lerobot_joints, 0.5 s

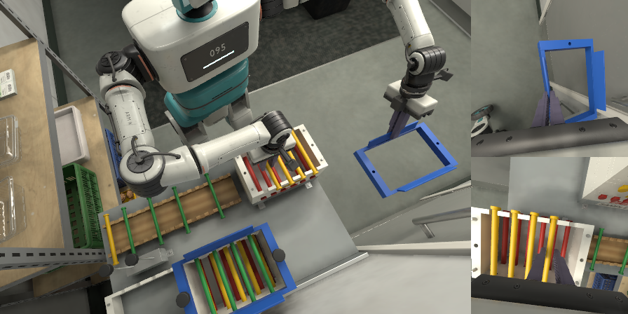R joints 97 15 -100 99 -84 81 -85, 408 -9 160, 0 0 -100, -20 -98 0, 21. L joints 113 62 -123 89 -83 58 -78, 567 398 178, 33 -7 -94, 92 -19 34, 5. Torso joints 382. Base. Camera 589 -220 912, -33 18 -93, 56 82 -4
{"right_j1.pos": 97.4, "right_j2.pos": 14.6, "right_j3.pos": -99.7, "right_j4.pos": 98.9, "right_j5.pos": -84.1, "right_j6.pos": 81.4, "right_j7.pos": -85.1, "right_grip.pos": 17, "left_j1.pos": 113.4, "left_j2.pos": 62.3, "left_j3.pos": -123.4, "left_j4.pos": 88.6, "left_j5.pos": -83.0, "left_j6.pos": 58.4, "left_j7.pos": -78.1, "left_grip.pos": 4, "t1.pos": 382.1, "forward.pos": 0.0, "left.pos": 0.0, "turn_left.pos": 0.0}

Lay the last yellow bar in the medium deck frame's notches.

{"right_j1.pos": 102.9, "right_j2.pos": 21.0, "right_j3.pos": -97.0, "right_j4.pos": 104.2, "right_j5.pos": -78.8, "right_j6.pos": 85.9, "right_j7.pos": -86.4, "right_grip.pos": 17, "left_j1.pos": 113.6, "left_j2.pos": 62.8, "left_j3.pos": -123.4, "left_j4.pos": 89.2, "left_j5.pos": -83.4, "left_j6.pos": 58.0, "left_j7.pos": -77.8, "left_grip.pos": 0, "t1.pos": 382.6, "forward.pos": 0.2, "left.pos": 0.0, "turn_left.pos": 0.0}
